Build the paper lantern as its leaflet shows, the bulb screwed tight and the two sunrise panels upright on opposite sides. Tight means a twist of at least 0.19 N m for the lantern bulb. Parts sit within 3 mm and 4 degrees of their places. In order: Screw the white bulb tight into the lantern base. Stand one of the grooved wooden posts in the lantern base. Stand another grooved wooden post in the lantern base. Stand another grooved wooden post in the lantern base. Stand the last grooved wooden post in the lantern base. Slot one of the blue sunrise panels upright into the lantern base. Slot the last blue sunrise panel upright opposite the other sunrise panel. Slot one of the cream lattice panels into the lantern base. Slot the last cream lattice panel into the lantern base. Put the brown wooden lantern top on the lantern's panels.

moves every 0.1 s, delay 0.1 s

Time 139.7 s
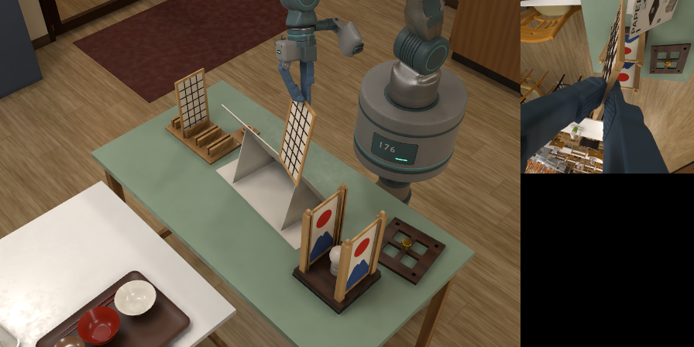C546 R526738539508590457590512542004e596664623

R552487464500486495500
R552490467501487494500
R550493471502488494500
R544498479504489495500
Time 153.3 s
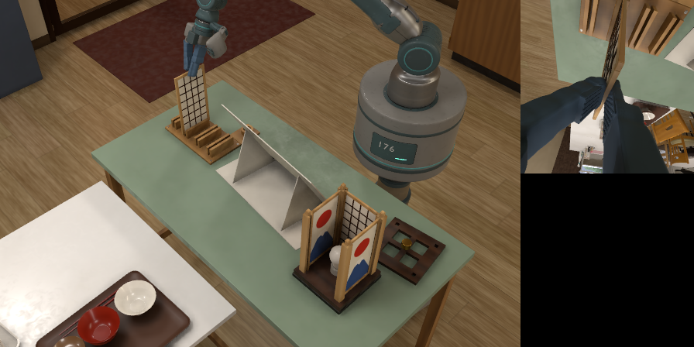C546 R440800660469589467568497427004e542697659

R507463468501493501500
R510469453501490502500
R513476445501487502500
R516479442501486502500
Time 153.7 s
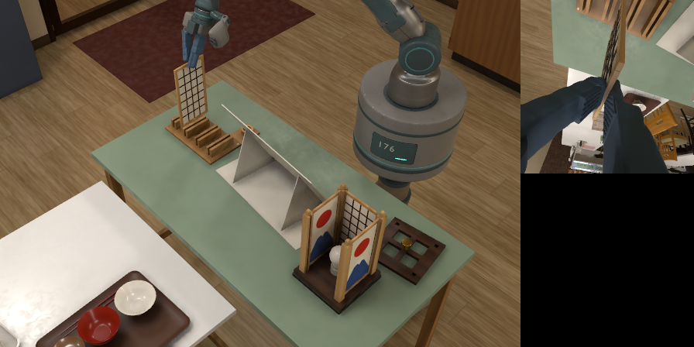C546 R442786645471589466576500435004e548689650

R517479442500487502500
R519478443500487502500
R521477444499487501500
R523475445499487500500
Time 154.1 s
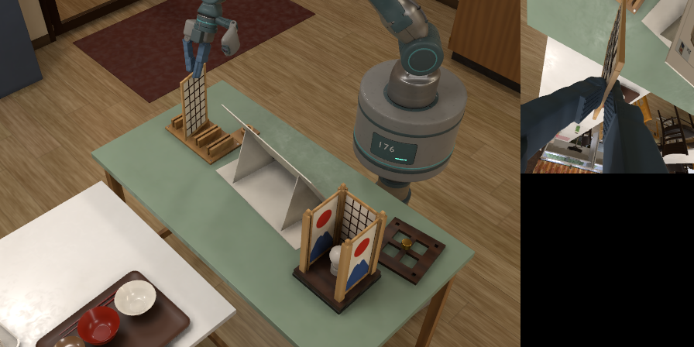C546 R448779623475589463586503449004e553684642

R525475446499487500500
R526475447499487500500
R528475448499486500500
R529476449499486500500
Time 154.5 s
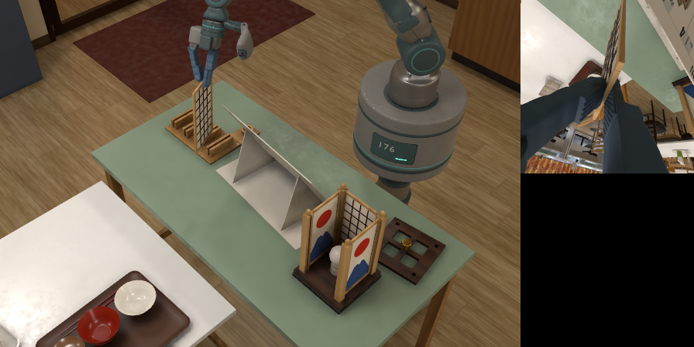C546 R457769599482589458594503466004e559679634

R531476449499487500500
R533476449499487499500
R535476450499487499500
R536478451498487499500
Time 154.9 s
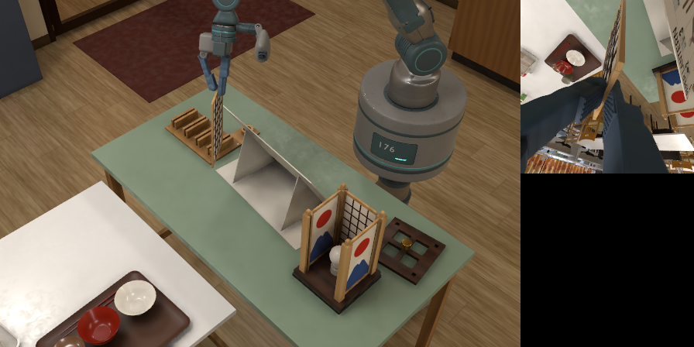C546 R470759577490589455599503485004e566676627

R537478452498487499500
R538478453499486499500
R539478453499486499500
R539478453498486499500
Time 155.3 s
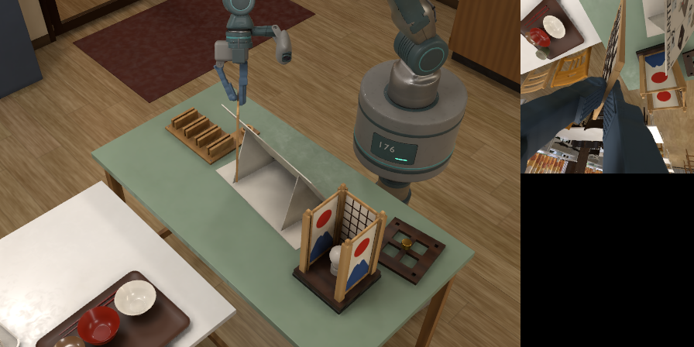C546 R487750553502588453600502507004e573673619

R540479454498486499500
R540478455498486499500
R540478455498486499500
R540478455498486500500
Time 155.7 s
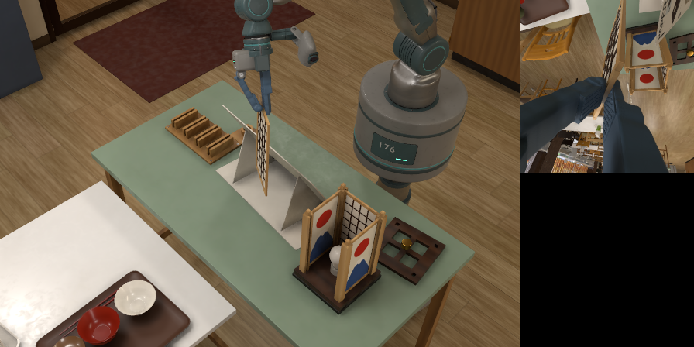C546 R501742535511588453597501525004e576673614

R540479454498486500500
R541481455499485500500
R542484455499484500500
R542489456501484500500
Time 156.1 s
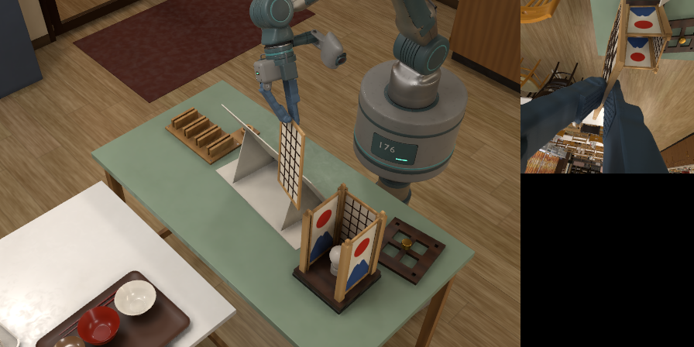C546 R517734515520587455590502545004e577675606

R541495459503484499500
R535504467504486499500
R527510476504489499500
R517511487502493500500
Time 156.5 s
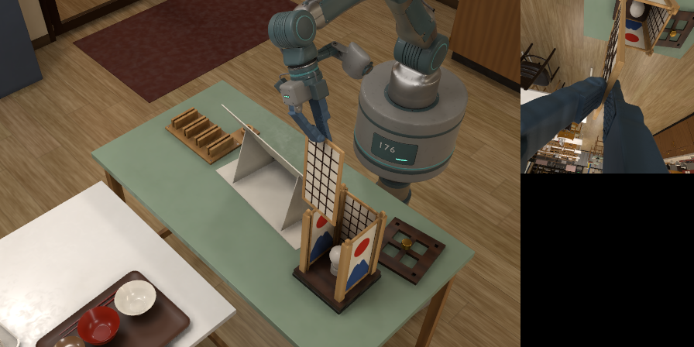C546 R533732498530589465577499564004e577682592

R509511495501496500500
R504506500
R501502501
hold
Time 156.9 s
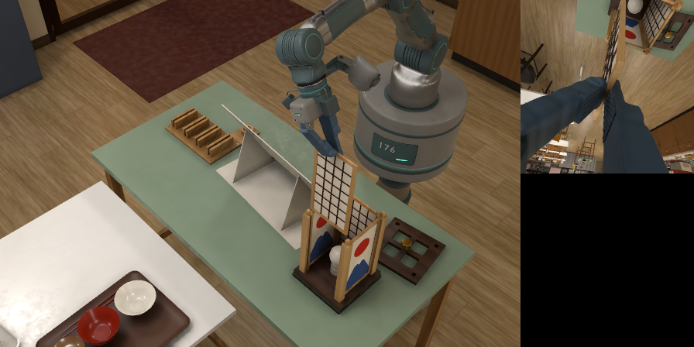C546 R538737494533589470572497569004e576684588

hold
hold
R501501501
R501503501
R501504501
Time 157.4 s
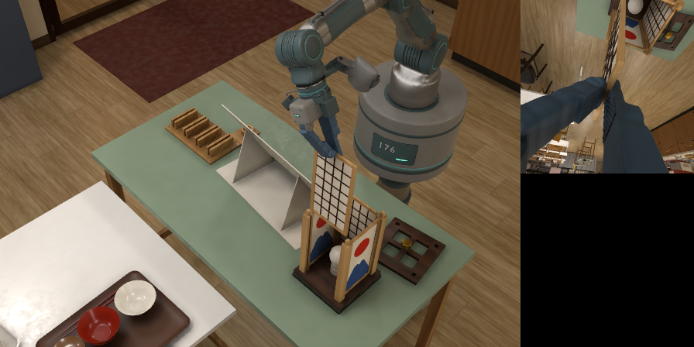C546 R538737494533590470572497569004e576684588

R501504501
R501505501
R502504501
R502504501
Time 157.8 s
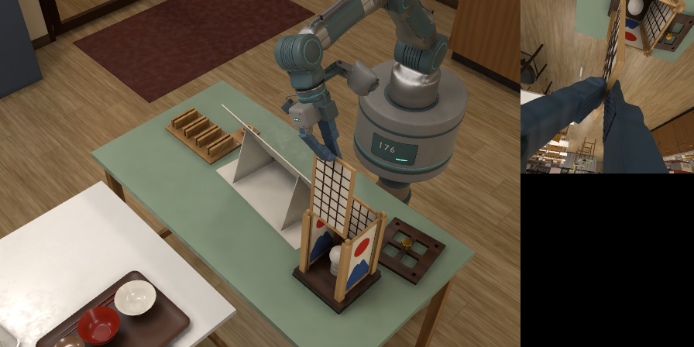C546 R538740494533589470572497569004e576684588

R502504501
R501504501
R501503501
R501504501
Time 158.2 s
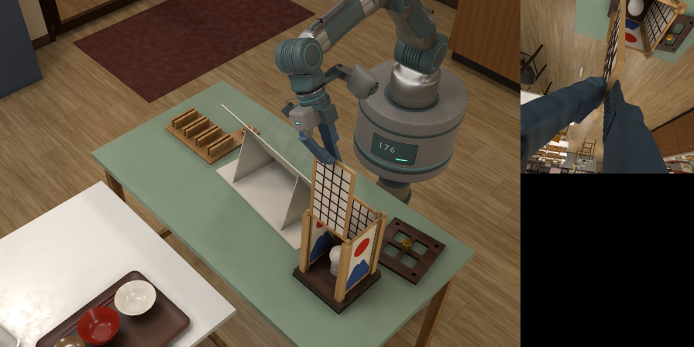C546 R538742494533590470572497569004e576684588

R502504501
R502503501
R501501501
hold
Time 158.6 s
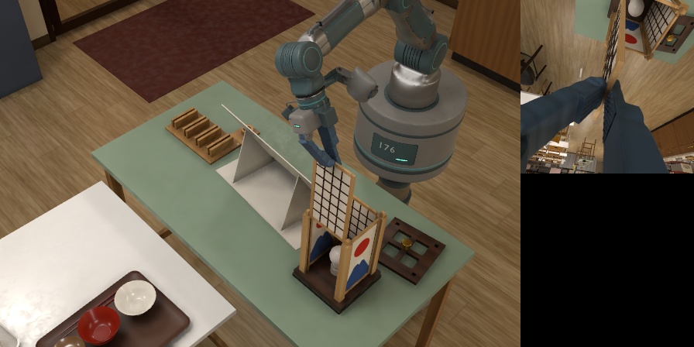C546 R538744494533590470572497569004e576684588

R501499501
hold
R502500501
R502506501
R501514501
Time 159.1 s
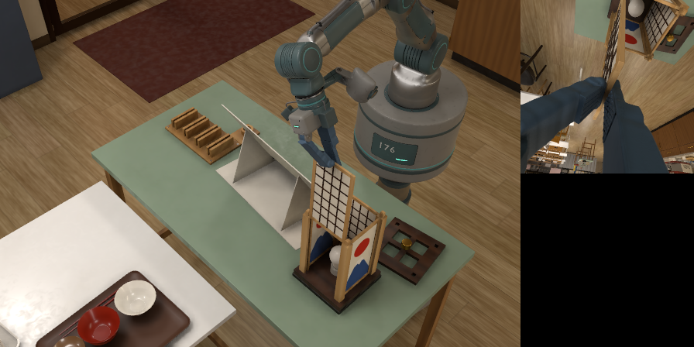C546 R538745494533590470572497569004e576684588

R501524501
R501532501
R502538501
R501540501
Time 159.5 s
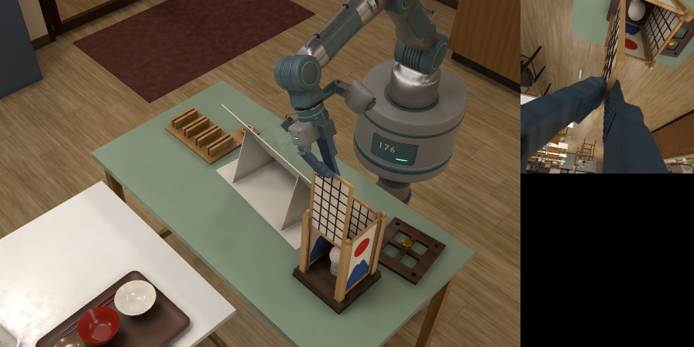C546 R538755494533589470572497569004e576685587

R501541502
R501542502
R501542501
R501541501
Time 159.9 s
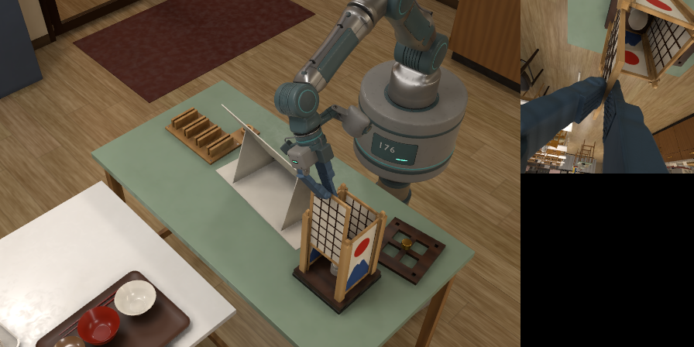C546 R538775494533589470572497569004e573688584

R502541501
R501540501
R501535501
R501529501
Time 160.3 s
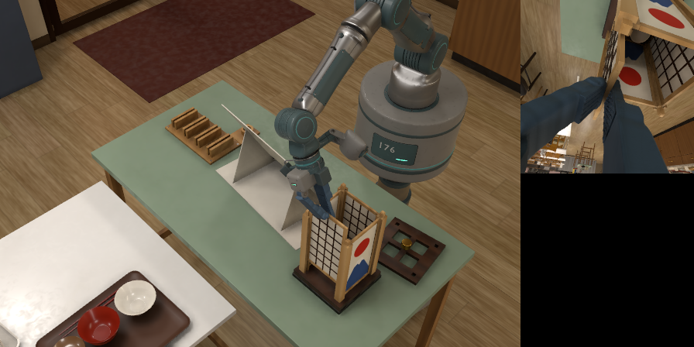C546 R538791494533590470572497569004e571692581

R501520501
R502514502
R501509502
R501506501
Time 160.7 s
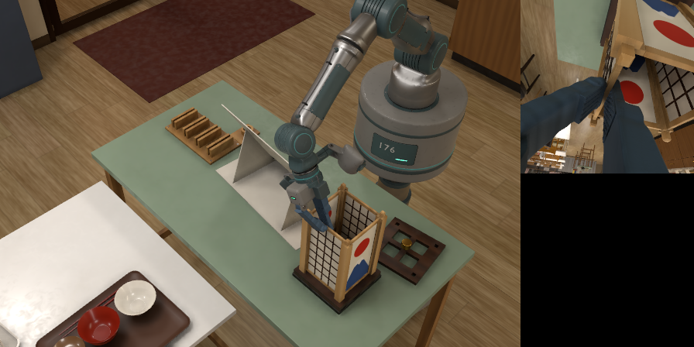C546 R538802494533590470572497569004e569696579

hold
R501500500
hold
hold
R502500501500501500516
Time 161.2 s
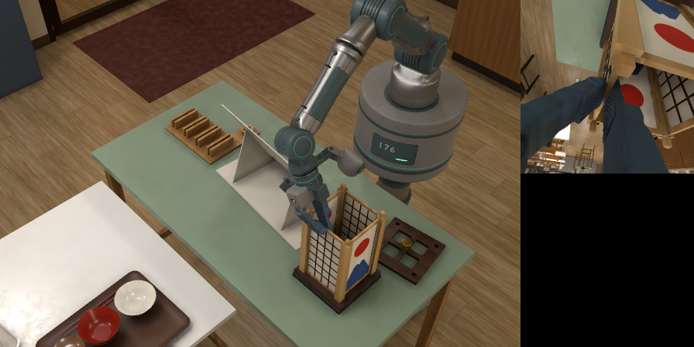C546 R538803494533589470572497569004e568696578

hold
hold
R501498500
R501498501
R502498502
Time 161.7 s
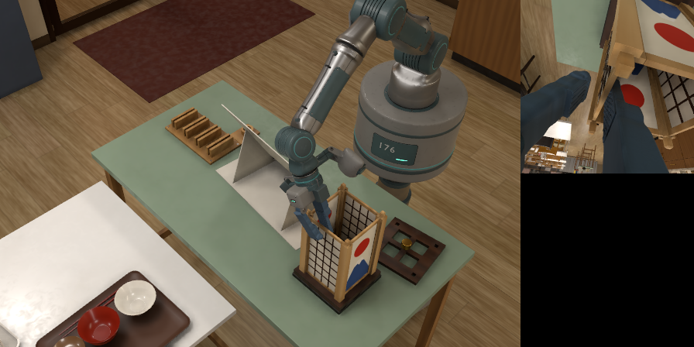C546 R538804494533589470573497568022e568696578

R503498503
hold
hold
hold
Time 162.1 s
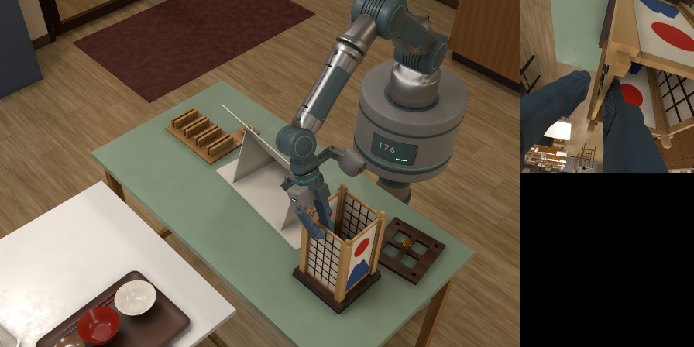C546 R538803495533589469573497568022e569696579

hold
R502492502
R503484503
R503473503
R505467504500499502500
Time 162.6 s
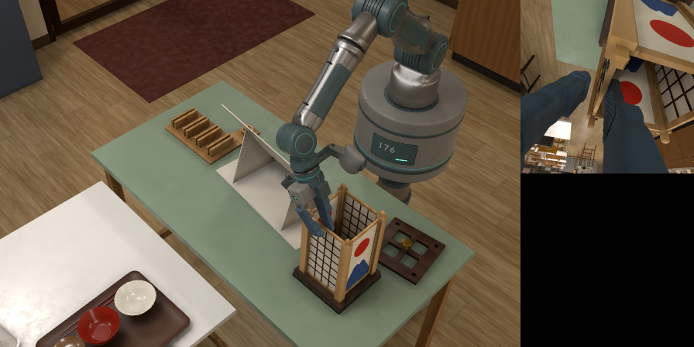C546 R539800495533589469573497568022e570694580

R515469512503498509500
R527479522507498516504
R538491532509496522500
R542501539510494525508
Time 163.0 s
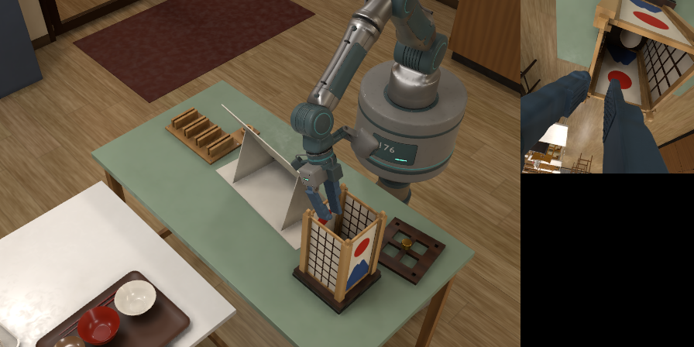C546 R544789500522594474572502570025e580684586

R543505543510491524500
R543505544509489522508
R543508543509488519500
R543514541509486517507
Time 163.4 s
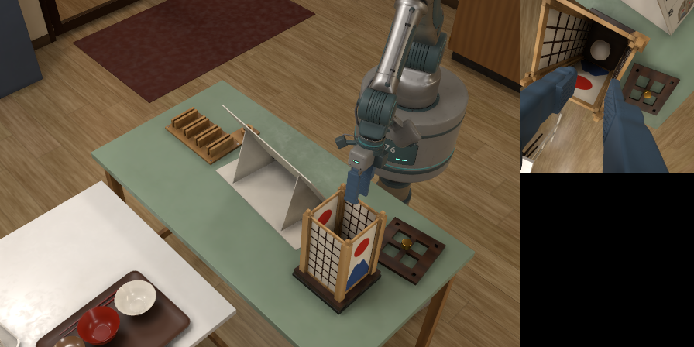C546 R562791517491599487559516579041e599671597

R540526534510484516500
R537537526512484515505
R532546515512484513500
R528552508511484511500
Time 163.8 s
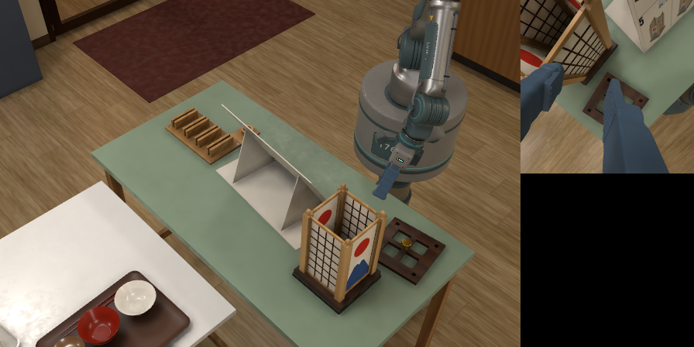C546 R580801531468595496536516592053e610670598

R525554504509485508500
R525554502507485506500
R525553502506484504500
R524551502505485502500
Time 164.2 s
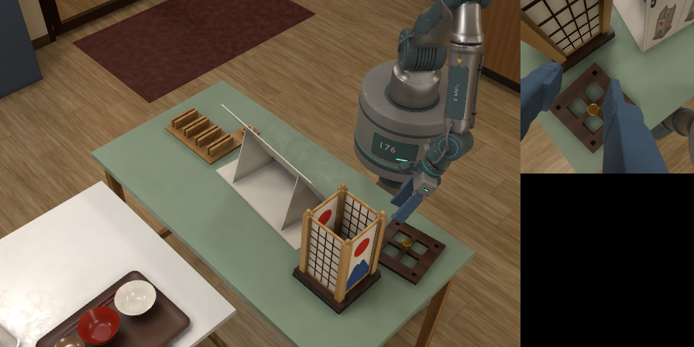C546 R591824533456590500512506599053e618682577

R520543503503488500500
R515534503502491499500
R509524504501494499500
R504515502500497499500
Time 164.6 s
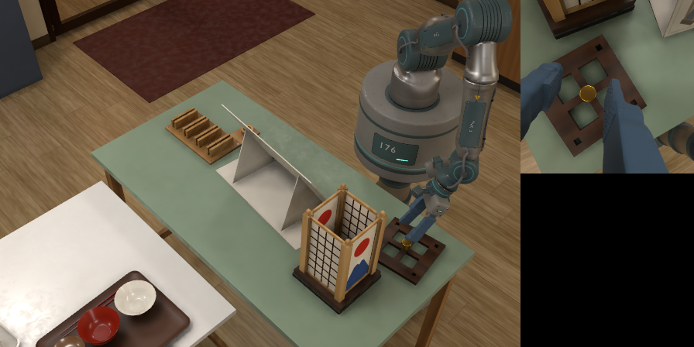C546 R600843534454589497494500600053e626695563

R501507502
hold
hold
hold
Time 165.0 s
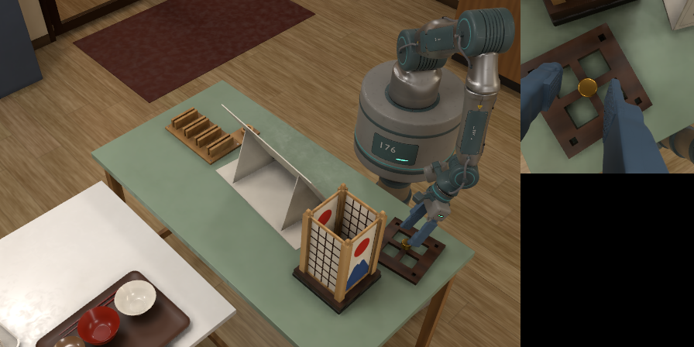C546 R601848534454589496491499600053e627698560

hold
hold
R498499501
hold
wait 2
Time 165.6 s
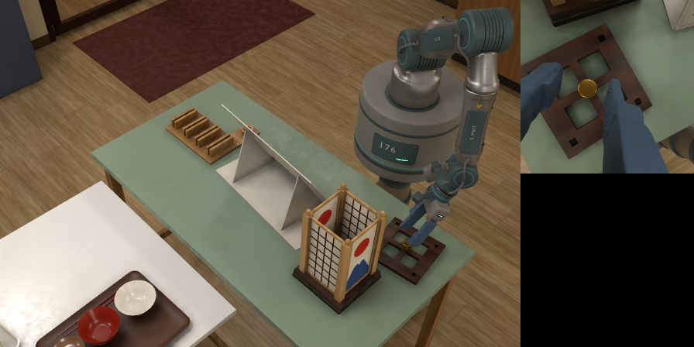C546 R600848534455589496491500600053e627698560

R500503501
R500509502
R499516501
R499520501500500500496
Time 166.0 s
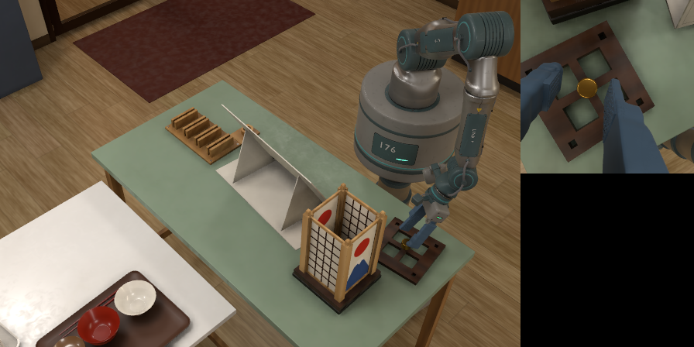C546 R601851534455589496491499600053e627700559

R500519499
R500514498500499500489
R500509497
R500505495
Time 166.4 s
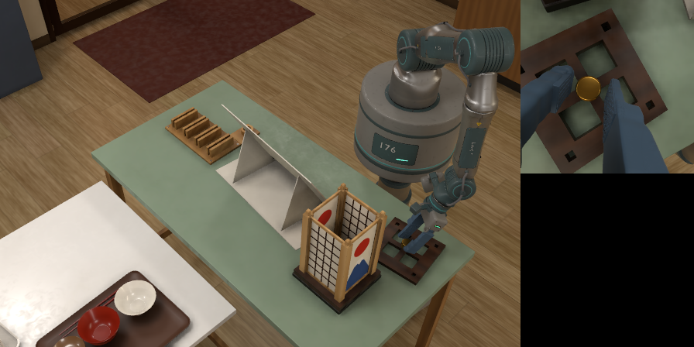C546 R600858533454589497491499600041e628707554

hold
R500500500
R500499501
R500499501500500500477
hold
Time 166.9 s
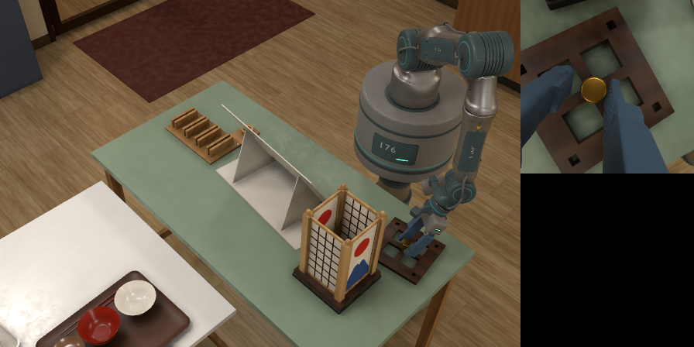C546 R601860532454589497491499600041e628709553

hold
hold
hold
hold
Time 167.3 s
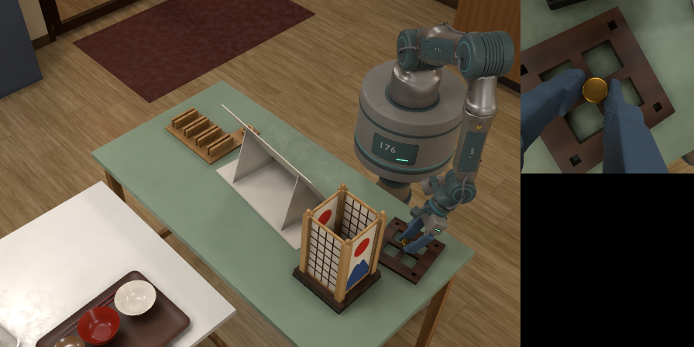C546 R601860532454589497491499600029e628709553

hold
hold
R499492501
R499484501
R499473502
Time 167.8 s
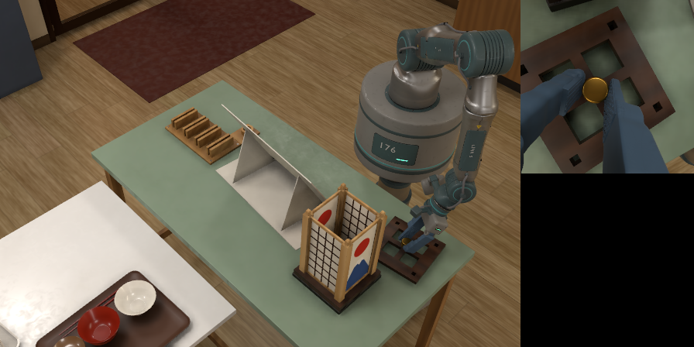C546 R601858531454589497491499600028e628708553

R498463502499500500500
R495452502498501501500
R491445503498501503500
R489441503497501504500
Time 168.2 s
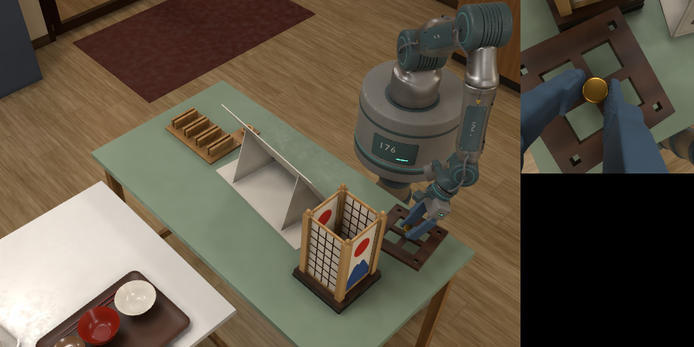C546 R599841532454589495491501600028e626696562

R488439503497501504500
R488438504497501504500
R489438504497502504500
R489439504497502503500
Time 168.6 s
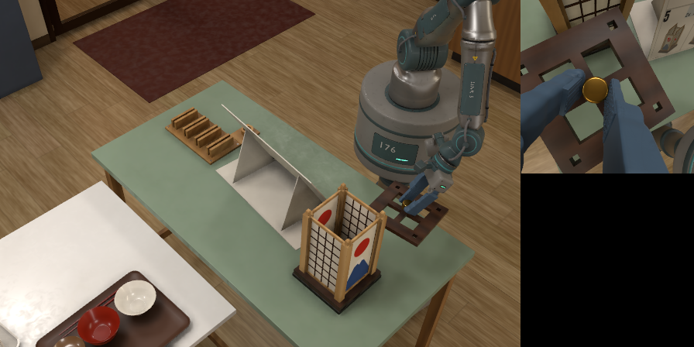C546 R595816533449586492492505600028e623679581

R488439503497502502500
R483440500497502502500
R477444495498502501500
R466457484500503501500
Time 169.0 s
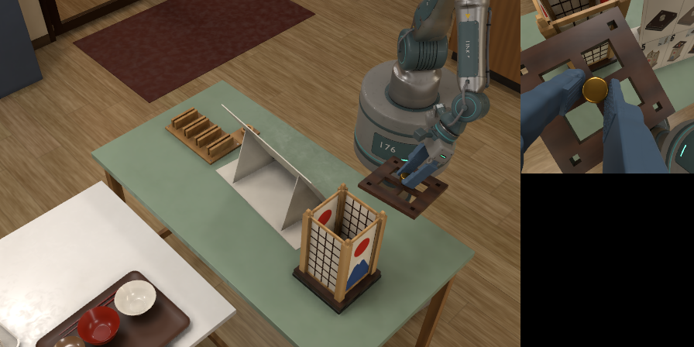C546 R589791533447584490494508599028e619668603

R457470474502503501500
R452483469503503500500
R450491469503503499500
R451496471503503498500
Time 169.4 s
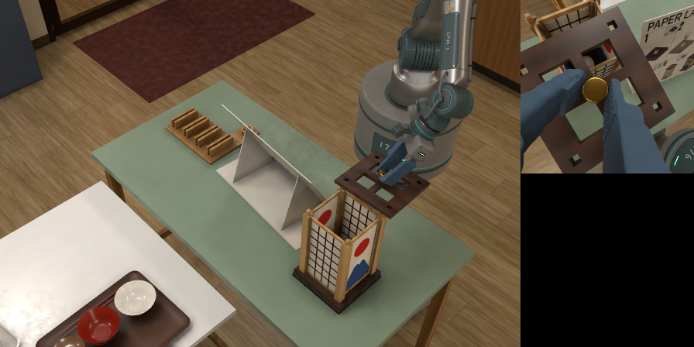C546 R570780522448586496499504600028e614668603

R453500473503503497500
R461505477502502497500
R471509483501501497500
R484511490
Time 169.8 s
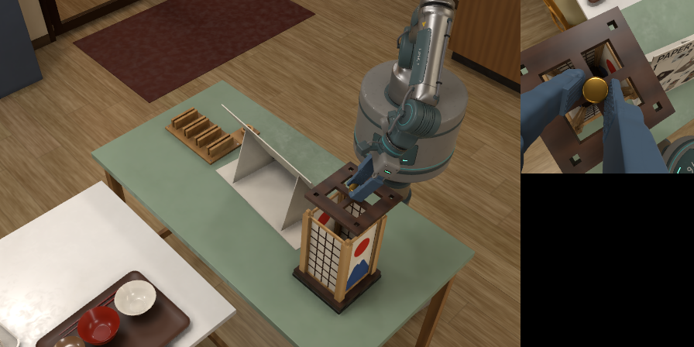C546 R552782511453588502503499600028e605674590

R493510496499500500500
R499506499
hold
hold
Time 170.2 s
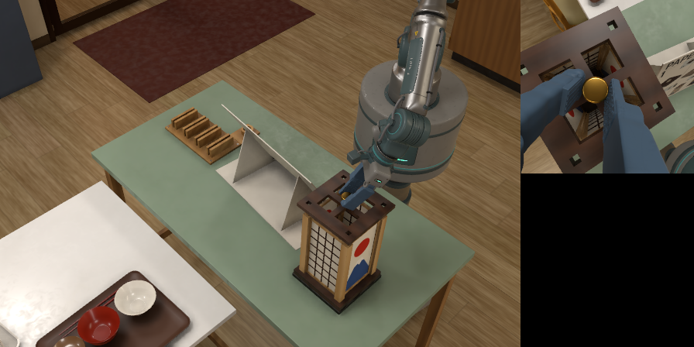C546 R549786509454589502503499600028e602677585

R500498501
R500499501
R500501501
R501503501
R501504501
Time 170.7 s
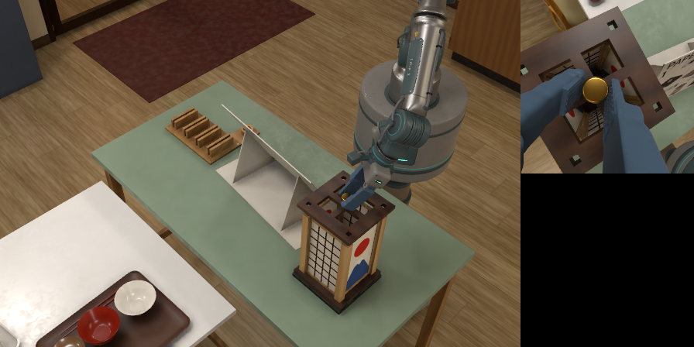C546 R549787508454589502503499600028e601678585

R501504501
R500504501
R500504501
R500504502
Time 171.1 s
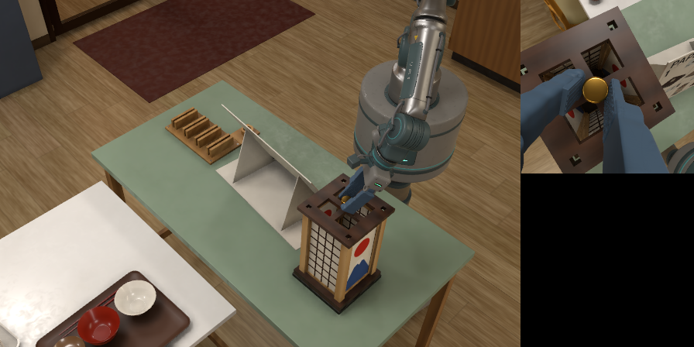C546 R549789508454589502503499600028e601678584

R501504502
R501503501
R500503501
R500503501
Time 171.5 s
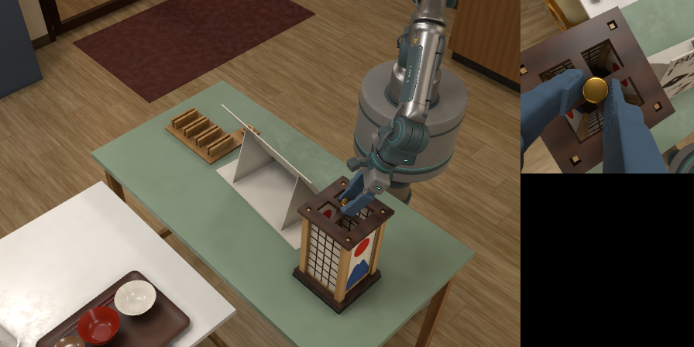C546 R549791508454589502503499600028e601679583

R500504502
R500504501
R500502501
hold
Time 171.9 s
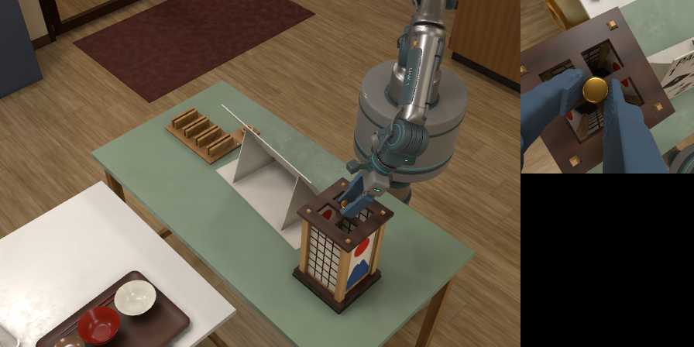C546 R549793508454589502503499600028e601680582

hold
R500498501
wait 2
R500499502500500500500
R500499501500500500519
hold
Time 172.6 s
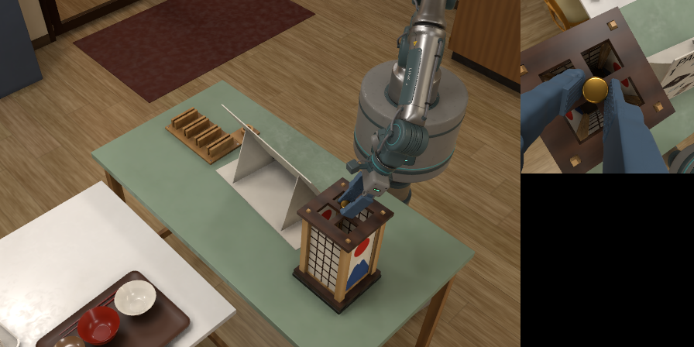C546 R549793508454589502503499600028e601680582

hold
hold
hold
R500500503
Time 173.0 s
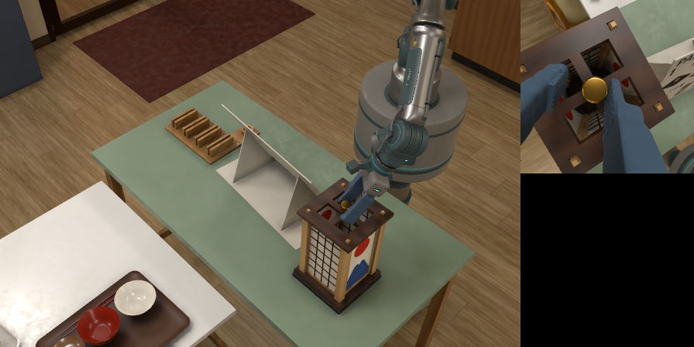C546 R549793508454589502503499600048e601680582

R501501504
R501497504
R501489503
R502478503
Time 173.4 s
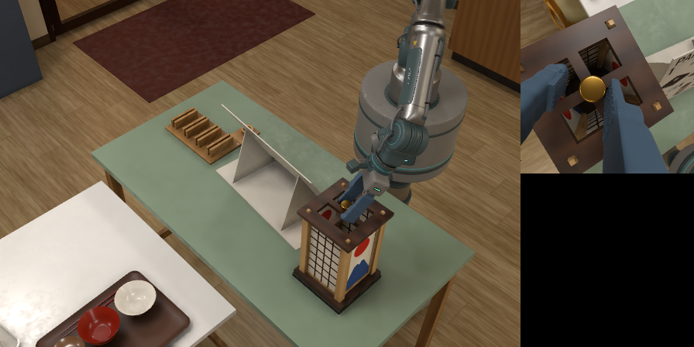C546 R549792509454589502503499600048e601679583

R504468503
R508458503
R512451503
R513452502
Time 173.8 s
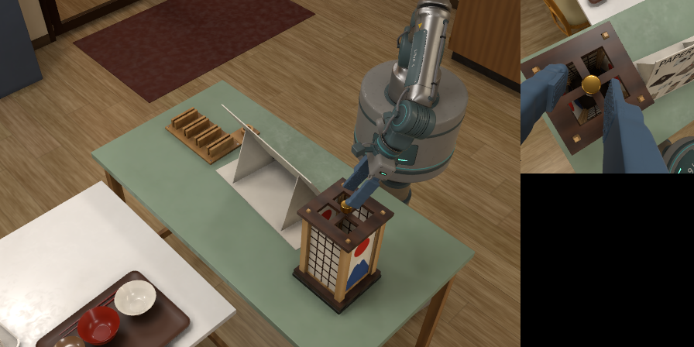C546 R552775510454589502503499600048e604674591

R513459501
R510470501
R507479501
R504488501
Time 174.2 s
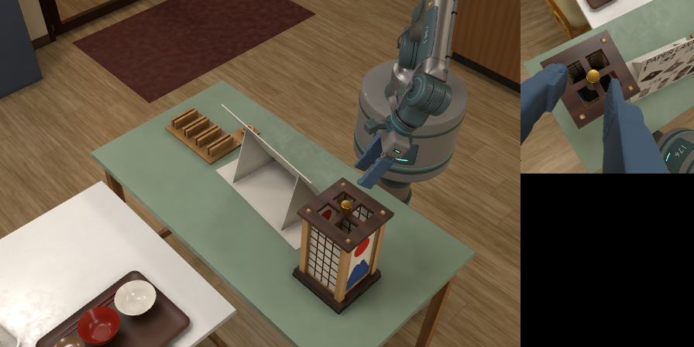C546 R556762510454589502503499600048e607671595

hold
R500498502
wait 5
R501500502
hold
